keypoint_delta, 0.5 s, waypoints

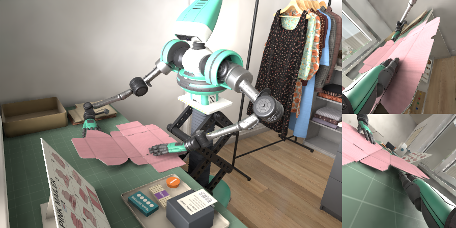R -401 719 1262, 13 91 -39, 29 -41 -86, 30, tips 55 104 74, 27 143 97, 5 153 102, -18 144 97, -40 123 85. L 12 727 1115, -31 95 6, 93 31 -20, 32, tips 55 -104 74, 27 -146 93, 5 -157 97, -17 -147 95, -40 -122 86. Base. Camera 1440, 1 39 92, 100 -3 0

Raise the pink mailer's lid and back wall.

R520417518493506530505513521t500500500i501500499m500500500r500500501l500500500 L501513498500497500526509496t499500500i499506509m499507508r497500498l501499495 B500500500
